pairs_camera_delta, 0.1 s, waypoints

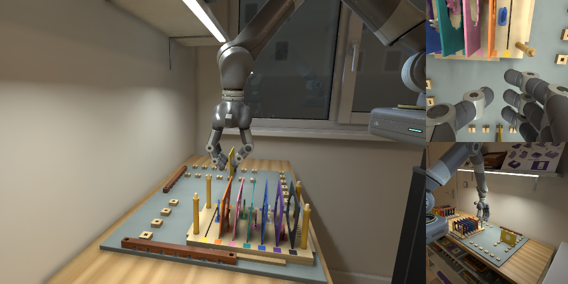R 50 54 696, -3 96 26, -98 -8 19, 12, tips 0 -17 176, 30 18 178, 0 19 178, -30 18 178. Base. Camera 361, 1 -98 -21

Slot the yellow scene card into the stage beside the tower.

position x=+10 y=-16 z=+78 rotation rx=+1.5 ry=+0.0 rz=+0.6 grip=-1 thumb thumb_x=+0 thumb_y=+0 thumb_z=+0 index index_x=+0 index_y=-1 index_z=-1 middle middle_x=+0 middle_y=+0 middle_z=-1 ring ring_x=+0 ring_y=-1 ring_z=-1 | base forward=+1 left=+0 turn_left=+0.0
